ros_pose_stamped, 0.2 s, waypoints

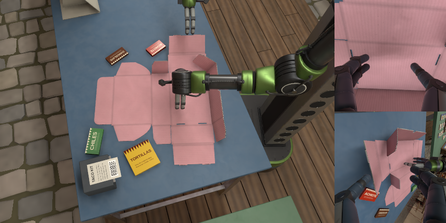R 443 -164 154, -3 66 -75, -3 75 66, 87, tips 0 -53 145, 12 51 146, -12 51 147. L 482 106 54, 0 0 -100, 0 -100 0, 91, tips 0 54 146, 12 -54 147, -12 -53 146. Base. Camera 531 677 1105, 0 -43 -90, -100 -1 0
right_pose: {position: {x: 0.4429, y: -0.1641, z: 0.1542}, orientation: {x: 0.018, y: -0.935, z: -0.354, w: 0.008}}
right_gripper: {position: 0.0869}
right_thumb: {thumb_x: 0.0000, thumb_y: -0.0528, thumb_z: 0.1454}
right_index: {index_x: 0.0115, index_y: 0.0511, index_z: 0.1464}
right_middle: {middle_x: -0.0115, middle_y: 0.0513, middle_z: 0.1466}
left_pose: {position: {x: 0.4818, y: 0.1059, z: 0.0536}, orientation: {x: 1.000, y: 0.002, z: 0.000, w: 0.000}}
left_gripper: {position: 0.0908}
left_thumb: {thumb_x: 0.0000, thumb_y: 0.0544, thumb_z: 0.1457}
left_index: {index_x: 0.0115, index_y: -0.0537, index_z: 0.1467}
left_middle: {middle_x: -0.0115, middle_y: -0.0533, middle_z: 0.1464}
base: {forward: 0.0000, left: 0.0000, turn_left: 0.000}

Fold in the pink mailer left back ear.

right_pose: {position: {x: 0.4377, y: -0.1441, z: 0.1692}, orientation: {x: 0.024, y: -0.946, z: -0.322, w: 0.011}}
right_thumb: {thumb_x: 0.0000, thumb_y: -0.0532, thumb_z: 0.1456}
right_index: {index_x: 0.0115, index_y: 0.0509, index_z: 0.1462}
right_middle: {middle_x: -0.0115, middle_y: 0.0510, middle_z: 0.1462}
left_pose: {position: {x: 0.4868, y: 0.1209, z: 0.0536}, orientation: {x: 0.993, y: -0.113, z: 0.036, w: 0.001}}
left_gripper: {position: 0.0648}
left_thumb: {thumb_x: 0.0000, thumb_y: 0.0411, thumb_z: 0.1457}
left_index: {index_x: 0.0115, index_y: -0.0392, index_z: 0.1467}
left_middle: {middle_x: -0.0115, middle_y: -0.0384, middle_z: 0.1464}
base: {forward: -0.0004, left: 0.0000, turn_left: 0.000}
